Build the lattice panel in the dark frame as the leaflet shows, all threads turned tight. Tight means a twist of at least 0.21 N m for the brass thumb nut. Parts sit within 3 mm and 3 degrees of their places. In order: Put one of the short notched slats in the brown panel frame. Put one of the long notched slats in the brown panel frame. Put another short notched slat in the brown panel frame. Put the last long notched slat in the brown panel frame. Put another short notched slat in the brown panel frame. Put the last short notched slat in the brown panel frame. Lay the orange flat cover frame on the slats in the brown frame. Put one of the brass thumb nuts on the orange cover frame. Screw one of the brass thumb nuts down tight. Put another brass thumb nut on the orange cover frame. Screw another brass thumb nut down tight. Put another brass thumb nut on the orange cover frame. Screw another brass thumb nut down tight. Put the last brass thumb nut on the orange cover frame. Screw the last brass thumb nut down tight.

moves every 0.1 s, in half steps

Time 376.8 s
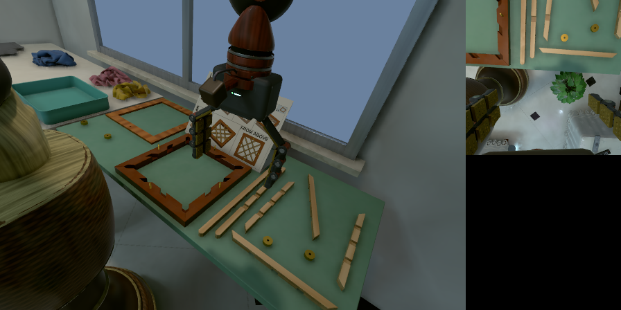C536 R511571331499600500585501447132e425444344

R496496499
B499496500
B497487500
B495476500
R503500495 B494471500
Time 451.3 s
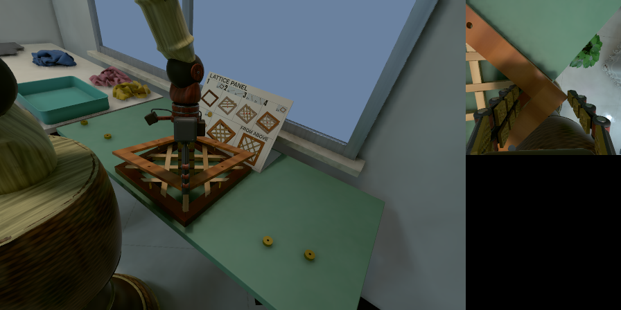C536 R485611366504598479512479403078e438450359

R494496499
R496502499506502501500
R497508497508502500500
R499516496510500500500
R498520493510500500500
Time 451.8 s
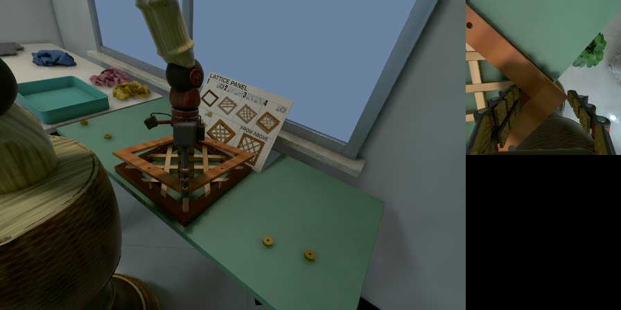C536 R484613365503598483512482402078e439451358

R497526495510500502500
R497528495512500501500
R497526495512500501500
R499522496508500500500
R499512498506500501500
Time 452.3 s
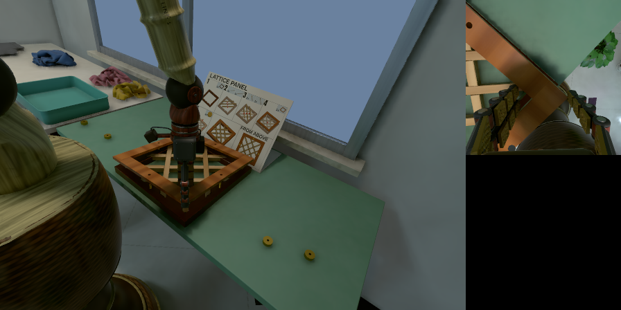C536 R484621364502599488513488401078e446455358

R498502500e515500506
Re509496504
Re507496506
Re509498506
Re509498504
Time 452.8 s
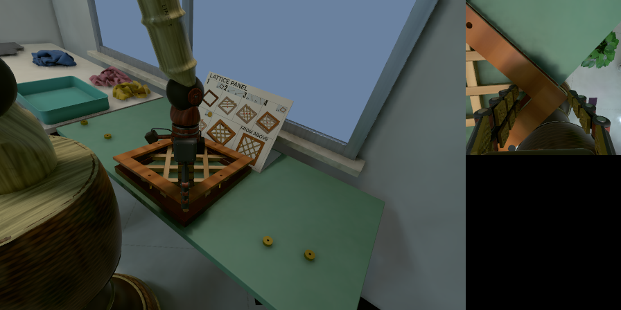C536 R485621364502599489513489401078e447455358

R498496500
hold
R496498501
R496500501
R496504499
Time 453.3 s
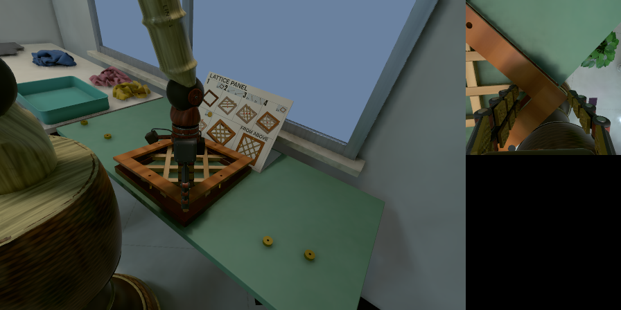C536 R485621364502599489513489401078e447455358

R496508499506500500500
R496508499
R496508499506500500500
R499506498
R497506497
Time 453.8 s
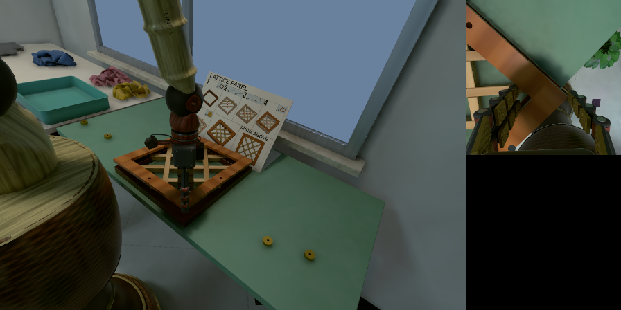C536 R485624364502600491513491401078e450457358

R498506500504500501500
R496508499
R498508500504500501500
R497508497504500499500
R498506500504502499500
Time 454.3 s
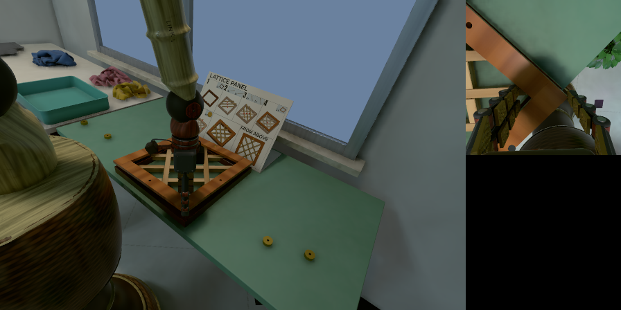C536 R485627363501600493513493401078e453458358

R496506499
R498506500506500501500
R496508499
R498508500506500500500
R496508499
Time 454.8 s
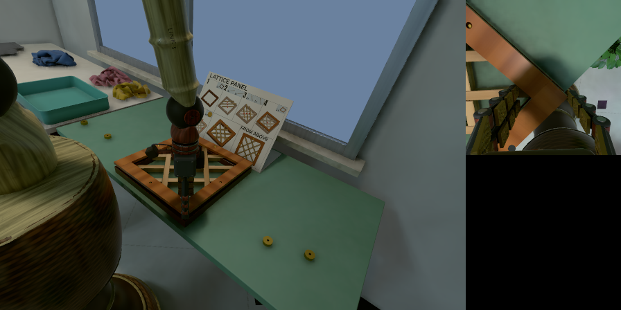C536 R485630363501600496512496401078e456460358

R497508497506500500500
R496508499
R498508500506500501500
R498508500
R498508500506500500500
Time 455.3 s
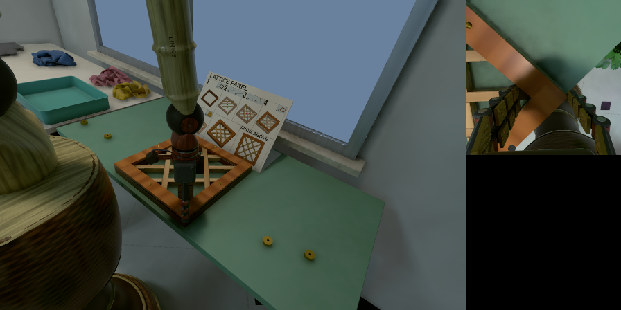C536 R485633363500600499513499401078e460462357

R498506500
R496506499
R496502501504500501500
hold
hold
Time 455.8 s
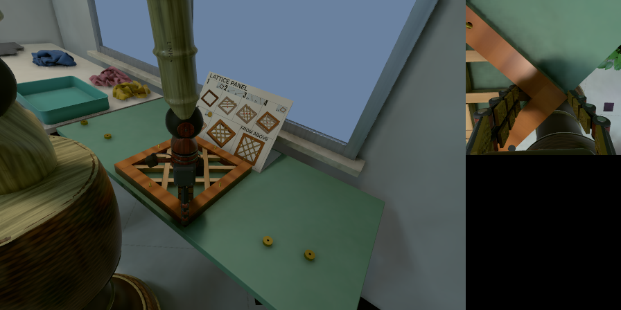C536 R485635363500600500513500401078e462463357

hold
R498496500
hold
hold
hold
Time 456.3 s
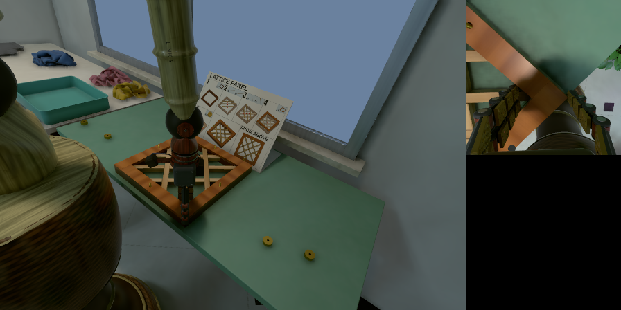C536 R485635363500600501513501401078e462463357

R498498500500500500510
R498498501498500500509
R498500501
hold
hold
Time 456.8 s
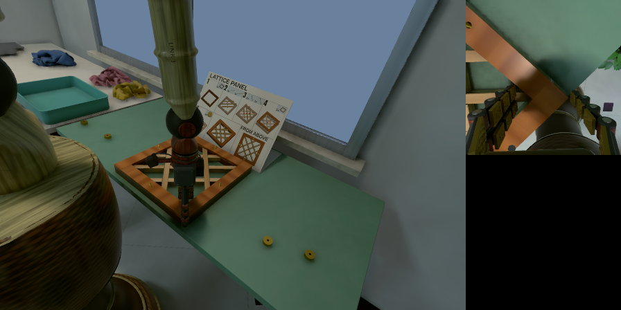C536 R485635363500600500513500401087e463463357

hold
hold
hold
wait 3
R496496501
R493496502
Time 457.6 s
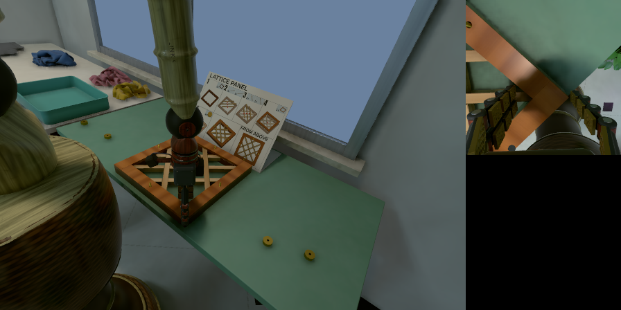C536 R484635363500600500513500401087e462463357

hold
hold
hold
R500486498
R505474497500498500500
R520464493500490500500
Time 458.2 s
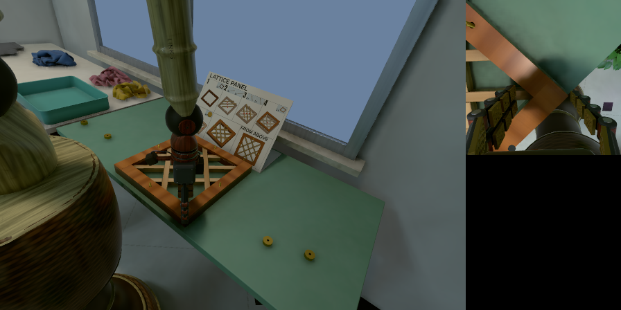C536 R485633363501600500513500401087e460462357

R539462485500482500460
R568468476500472500460
R592476469500462500460
R610488466500454500500
R616494463498452500500
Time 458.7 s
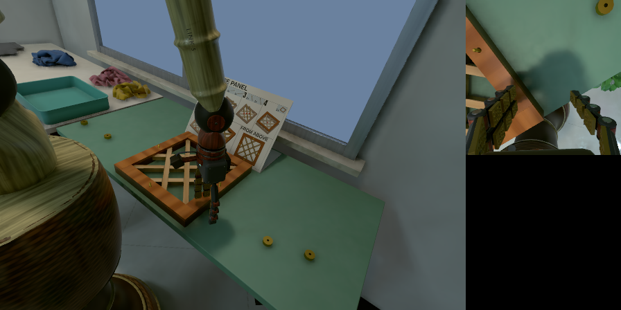C536 R503626358500600501540501408085e463461351

R615496461498450500460
R615496461499450498464
R613498462499452498500
R610500466499454498500
R594506470500460498500
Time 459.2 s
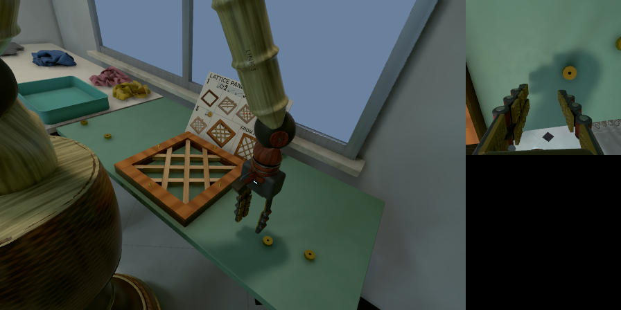C536 R533627348499600500574501433046e476470345

R572512475500468498500
R543516484499480498500
R520514493499490498500
R504508499
hold
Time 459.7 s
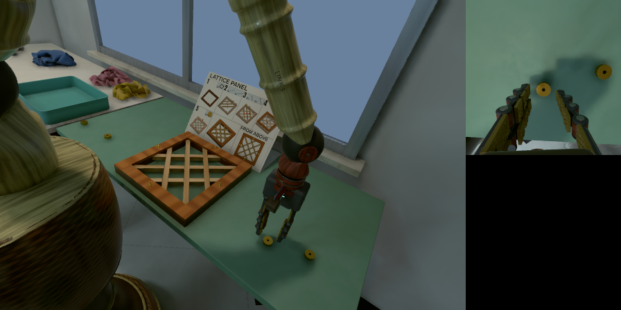C536 R545631345499600500585501447042e483476343

R498496500500500498500
hold
hold
R498512500
R496526499
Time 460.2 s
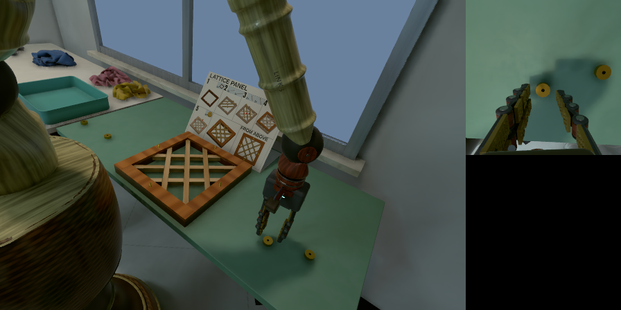C536 R545632345500600500585500447042e483477343

R496540499
R498540500500500500475
R498526500
R498510500
hold
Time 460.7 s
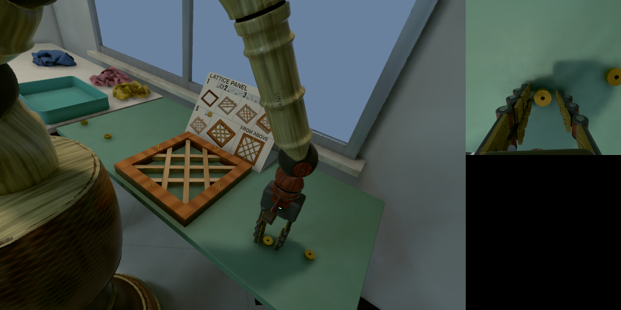C536 R545640345499600500585501447041e487482343

hold
hold
hold
hold
hold
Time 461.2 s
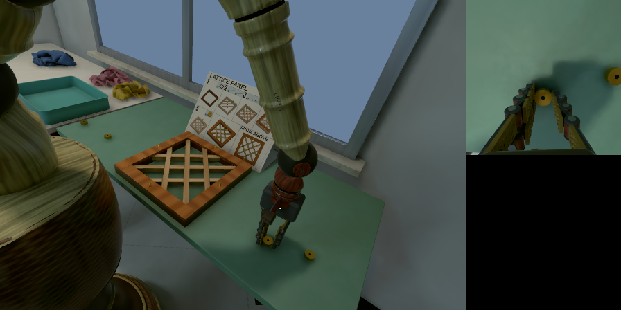C536 R545640345499600500585501447026e487482343

R496484499
R496466501500498500500
R492444506500492498500
R486432513500480500500
R472434528500458500500
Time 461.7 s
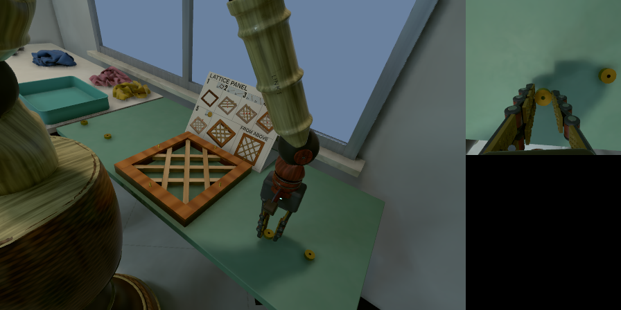C536 R543631346500600500588500452026e482476343

R460446544500438500500
R446470561500416500500
R439484571500400502500
R432494576500392502500
R434494576500392500500
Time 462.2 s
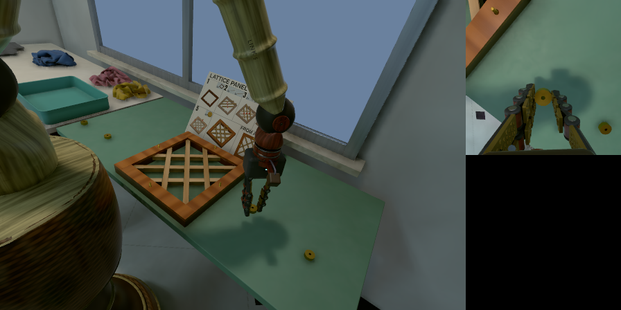C536 R530624361500600499597500525026e473467352

R432494574500392500500
R432494574502390500500
R432494576502390500500
R434494574502394500500
R440496567500404502500
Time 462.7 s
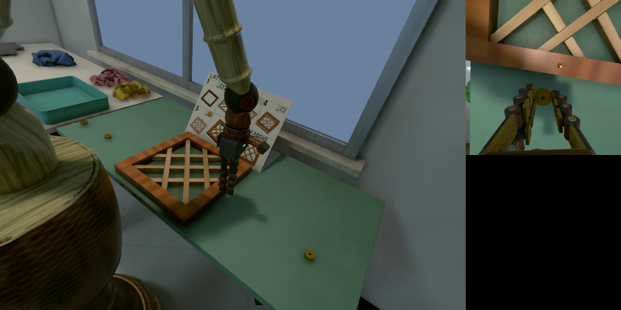C536 R514623380501600500536500593026e464463363

R449498557500418502500
R465498541502440500500
R477498525502462500500
R487496509502482500500
hold
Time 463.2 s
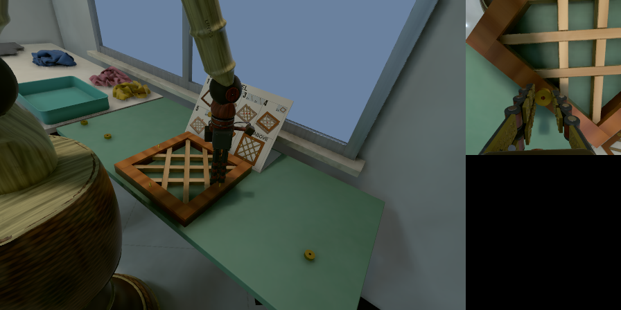C536 R506624390500600500488500599026e460462369

R498496500
hold
hold
hold
R500498500
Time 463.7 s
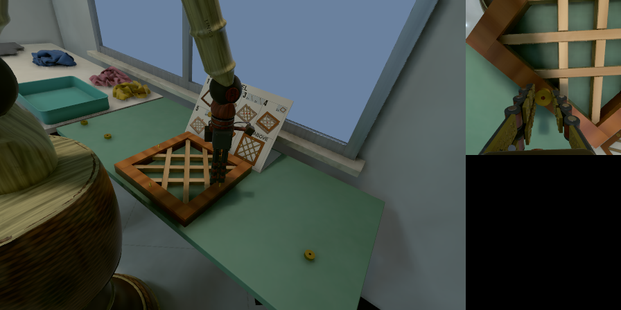C536 R506624390500600500488500599026e460462369

R504500501
R506502501
R506504501
R506504501
R508504502
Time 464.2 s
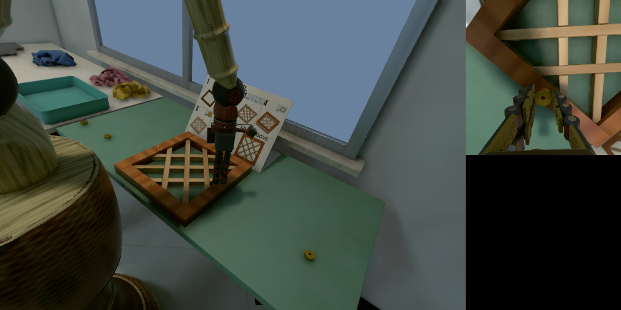C536 R508625391500600500488500599026e461464369

R508504502
R504504499
R500502498
R498502500
R498504500
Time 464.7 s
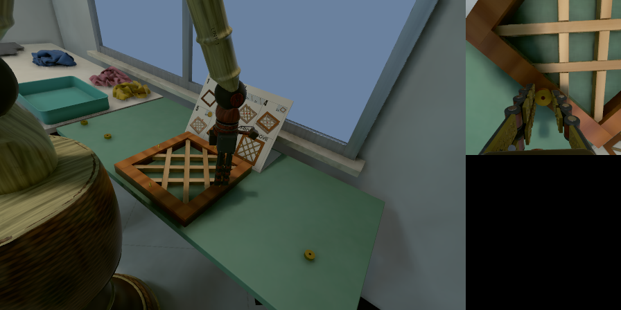C536 R509627391500600500489500599026e463465370

R498506500
R498506500
R498506500
R496506499
R496506499
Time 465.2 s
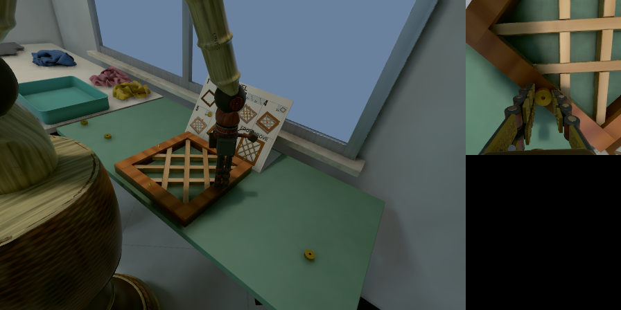C536 R509630391500600500489500599026e465467370

hold
R498500500
R498496500
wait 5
R498496500500550500500
R498496500500600500500
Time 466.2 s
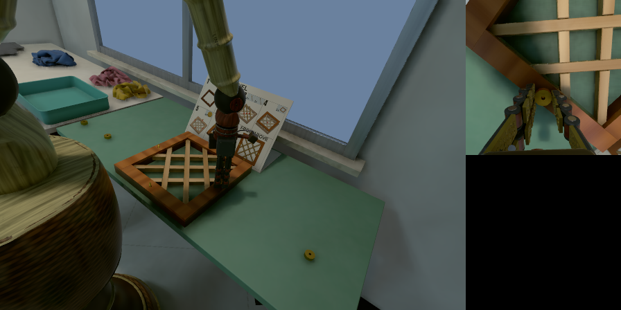C536 R509630391500600500500500600026e465467371

R498496500500626500500
R498496500502626500500
R498496500502626500500
R499496498500628500500
R498496500500628500500
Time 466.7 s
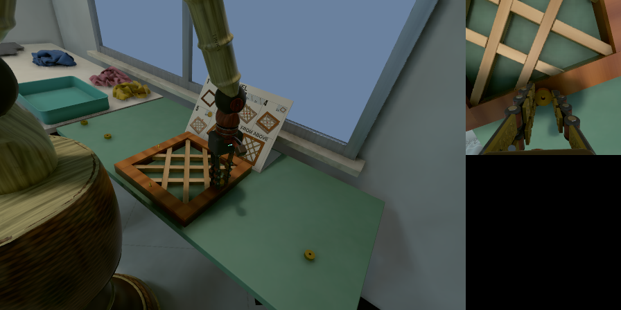C536 R509630391500600500589500545026e465467370

R498496500500622500500
R498496500500594500500
R498496500500564500500
R498496500500546500500
R498496500500542498500
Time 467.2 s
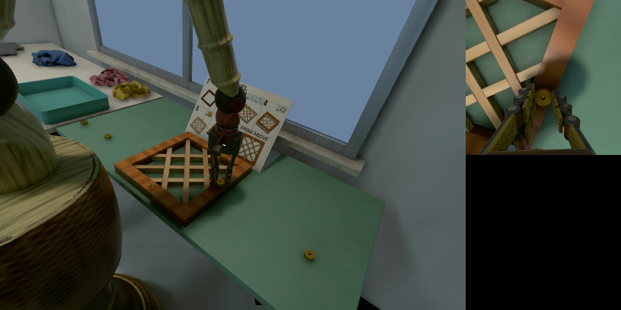C536 R509630391500600500596500471026e465468370

R498496500500542498500
R498496500500548500500
R496496499502576500500
R496496499502606500500
R496496499500624500500
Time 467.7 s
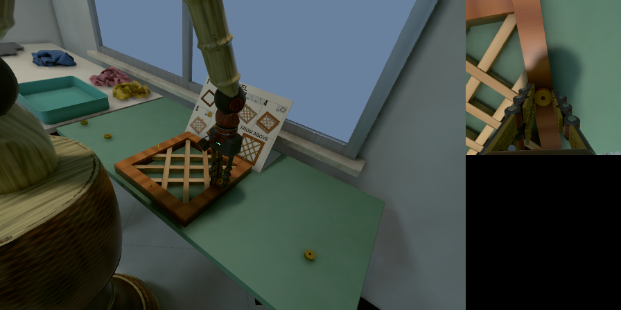C536 R509630390500600500563500423026e465468370

R496496499500622500500
R496496499500594500500
R496496499500564500500
R496496499500546500500
R496496499500542500500
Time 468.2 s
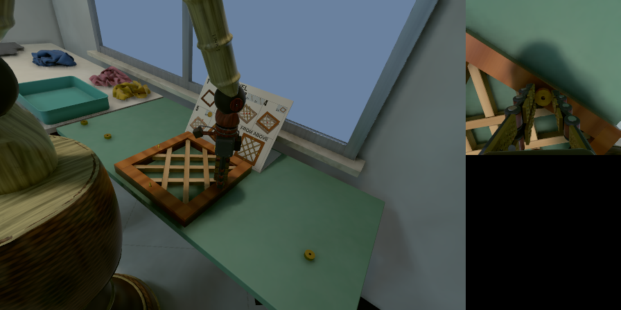C536 R509630391500600500493500400026e464468370

R496496499500542500500
R496496499500548500500
R496496499502576500500
R496496499502606500500
R498496500500622500500
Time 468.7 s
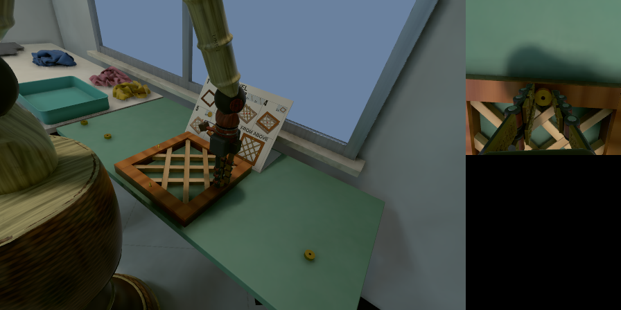C536 R509630391500600500438500421026e464468370

R498496500500626500500
R498494500500628500500
R498494500500622500500
R498494500500594500500
R498494500500564500500
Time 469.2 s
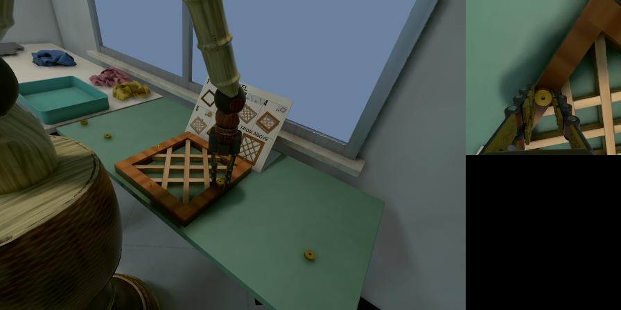C536 R509630391500600500401500512026e464468370

R498494500500548500500
R498494500500542500500
R498494500500542500500
R498494500500540500510
R498494500500532500507
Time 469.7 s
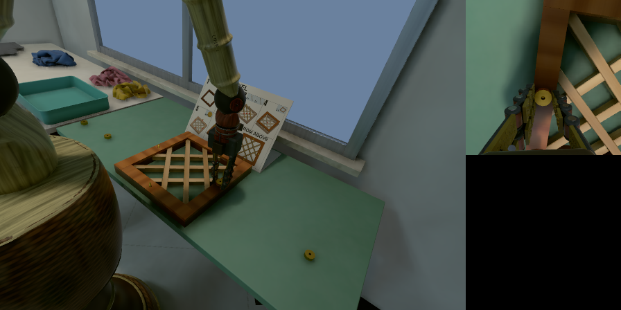C536 R509630391500600500413500549026e464468370

R498494500500520500500
R498494500500510500500
hold
hold
hold
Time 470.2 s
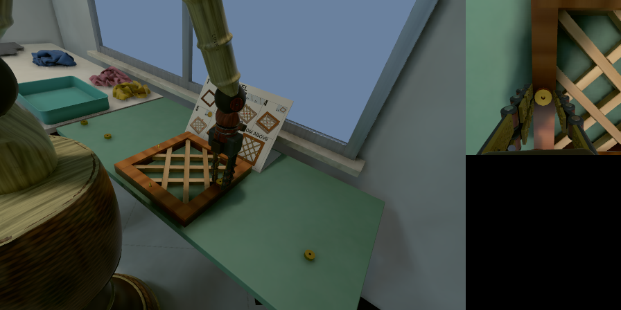C536 R509630391500600500418500558034e464468370

hold
R496498499500450500500
R496498499500400500500
R498496500500374498500
R498496500500372498500
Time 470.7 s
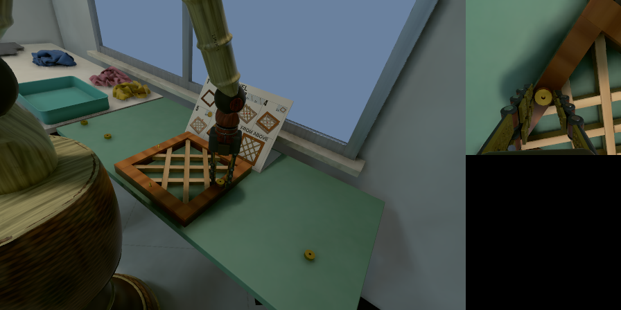C536 R509630391500600500400500495033e464468370

R497496497500372500500
R497498497498372500500
R498498500498372500500
R498498500500372500500
R498496500500372500500
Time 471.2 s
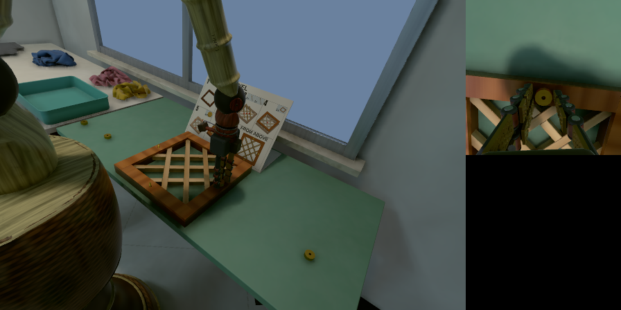C536 R509630391500600500462500408033e464468370

R496496499500372500500
R496496499500372500500
R498496500500374500500
R498496500498374500500
R498496500498372500500
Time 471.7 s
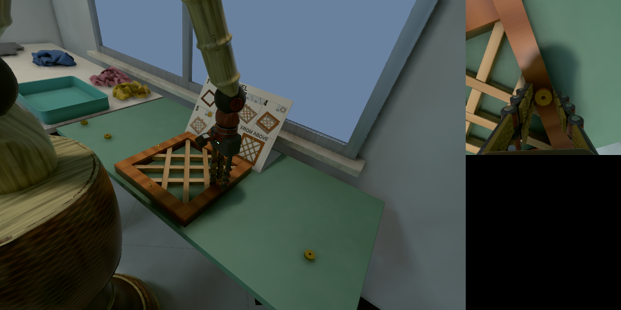C536 R509630391500600500566500425033e464468370

R498498500500372500500
R498498500500372500500
R498496500500372500500
R498496500500372498500
R498496500500372498500
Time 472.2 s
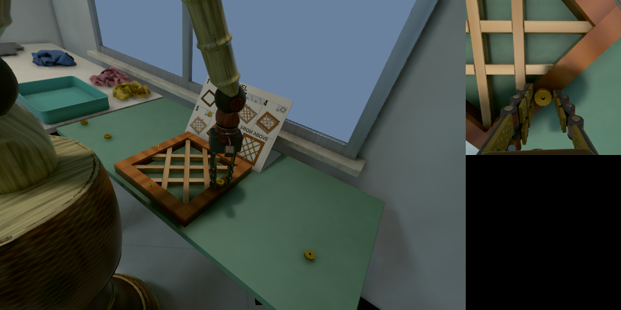C536 R509630391500600500596500528033e464468370

R496498499500372500500
R496496499500372500500
R498496500500374500500
R498496500500374498500
R498496500498380500487
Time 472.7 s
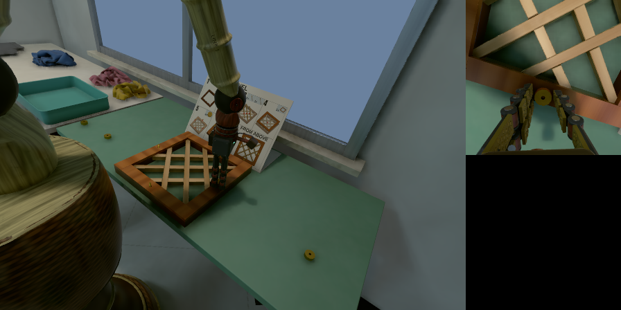C536 R509630391500600500517500598033e463468370

R496498499498416500500
R498496500500458500500
hold
R498496500500504500500
R498498500500548500500
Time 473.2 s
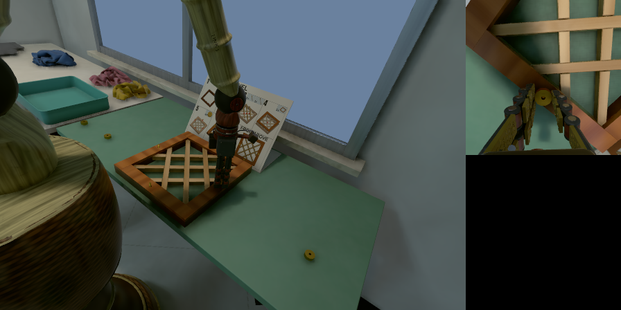C536 R509630391500600500493500600027e463468370

R498498500500596500500
R498498500500624498500
R498498500500628498490
R498498500500628500500
R498496500502628500500
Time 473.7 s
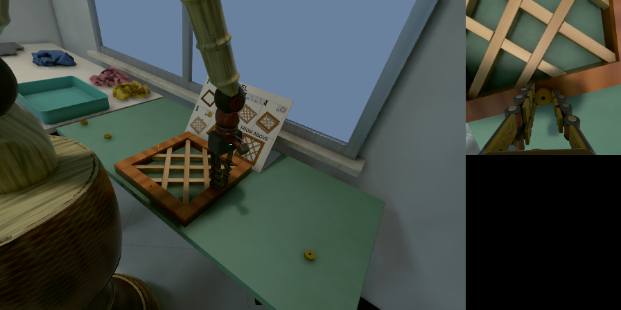C536 R509630391500600499584500554027e463468370

R496496499502628500500
R496496499500628500500
R496496499500628500500
R496496499500628500500
R496496499502628500500
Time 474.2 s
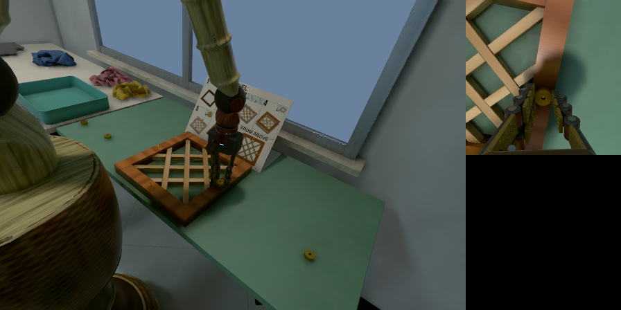C536 R509630391500600500585500448026e463468370

R496496499502628500500
R496496499500628500500
R496496499500628500500
R496496499500628500500
R496496499500628500500
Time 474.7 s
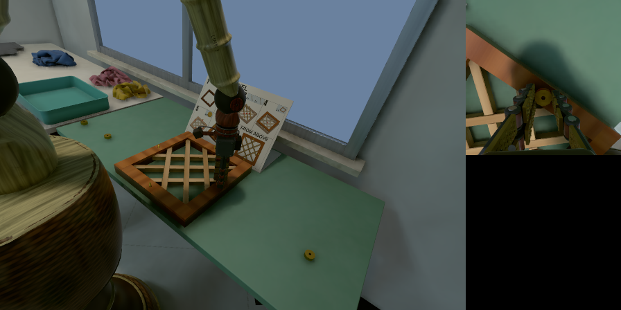C536 R509630391500600499490499401026e463468370

R496496499502628500500
R496496499502628499500
R498496500500628500500
R498496500500628500500
R498496500500628500500
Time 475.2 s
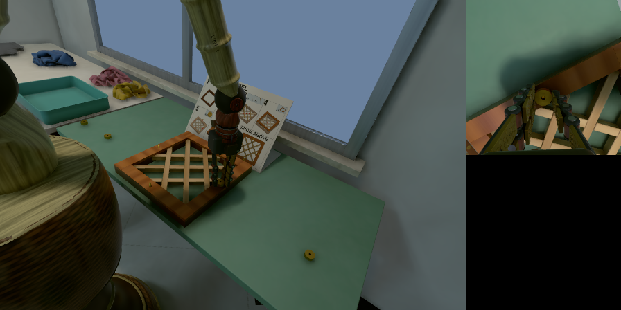C536 R509630391500600500406500466026e463469370

R498496500500628498500
R498496500500626498500
R498496500500620500510
R498496500500584500507
R498496500500542498500
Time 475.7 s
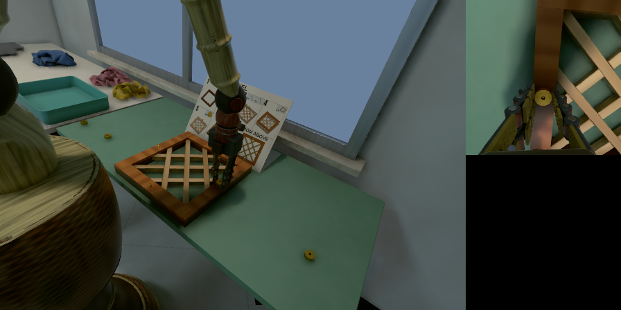C536 R509630391499600500416500555026e463469370

R498496500500514498500
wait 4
R496496499
hold
hold
hold
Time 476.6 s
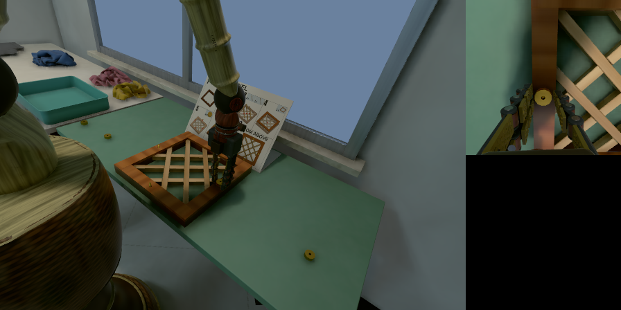C536 R509630391500600500418500557033e463468369

R498496500500450500500
R498496500500400500500
R498496500500374500500
R498498500500372500500
R498498500500372500500
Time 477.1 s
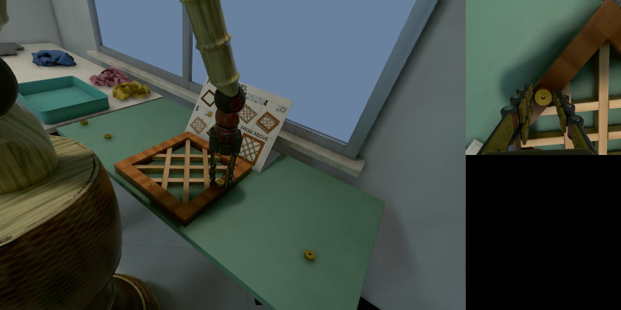C536 R509630391500600500401500483033e463469369

R498496500500372500500
R498496500500372500500
R498496500500372500500
R496498499500372500500
R498496500500372498500
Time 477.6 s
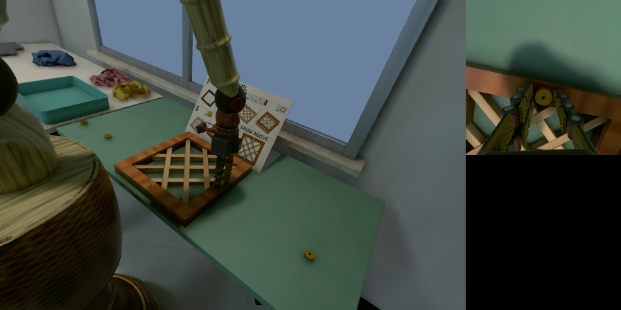C536 R509630391499600500472500404033e463469369

R498496500500372498500
R498496500498374500500
R496496499498374500500
R498496500500372500500
R498496500500372500500
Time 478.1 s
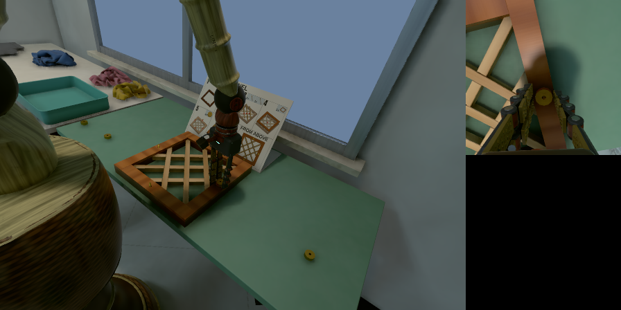C536 R509630391500600500574500433033e462469369

R499498498500372500500
R496498499500372500500
R496498499500372500500
R498496500500372498500
R498496500500372498500
